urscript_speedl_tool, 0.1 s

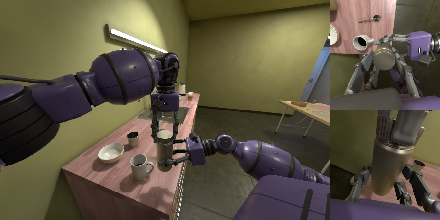R -6 349 369, -95 29 7, 7 0 100, 66. L 2 240 369, 0 100 0, 100 0 -7, 57. Camera 1422, 0 36 93, 100 0 0

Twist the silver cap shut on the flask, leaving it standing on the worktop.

speedl(in_tool([0.000, 0.000, 0.000, 0.00, 0.00, 0.00]), a=5) # right
rq_move(142) # right
speedl(in_tool([-0.003, -0.002, 0.001, -0.01, -0.02, 0.05]), a=5) # left
rq_move(160) # left
